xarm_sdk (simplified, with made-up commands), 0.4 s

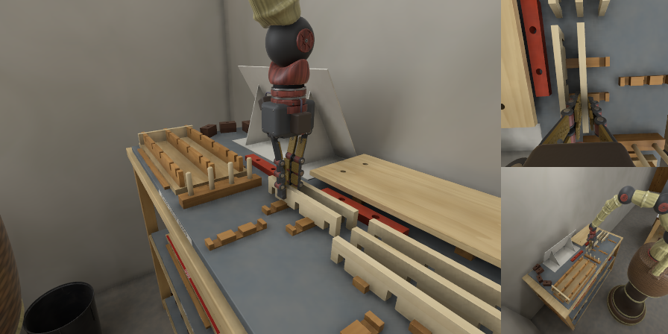R 620 197 60, 0 0 -100, -96 -29 0, 11. Base. Camera 432 -278 321, 21 90 -38, 97 -24 -3
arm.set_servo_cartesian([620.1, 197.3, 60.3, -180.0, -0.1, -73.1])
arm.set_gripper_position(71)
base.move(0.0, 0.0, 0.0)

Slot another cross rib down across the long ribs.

arm.set_servo_cartesian([607.9, 218.3, 128.5, -179.8, -0.1, -69.3])
arm.set_gripper_position(2)
